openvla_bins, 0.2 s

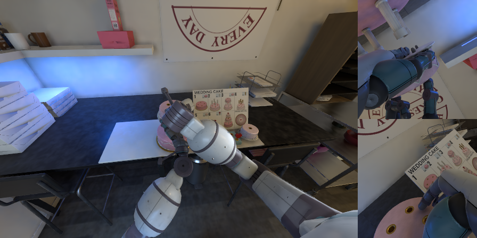R -19 -59 646, -47 4 88, 82 -33 46, 50, tips 22 10 154, 21 106 155, 9 54 93. L -27 -25 596, -9 -98 -17, 6 16 -98, 58, tips 89 -108 106, 47 -180 116, 8 -194 121. Base. Head -18 37. Camera 1474, 0 -79 -61

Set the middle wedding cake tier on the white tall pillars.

128 128 129 126 130 126 109 128 128 128 128 128 128 128 128 128 128 129 130 124 129 126 118 128 128 128 129 126 126 128 128 128 128 128 128 128 128
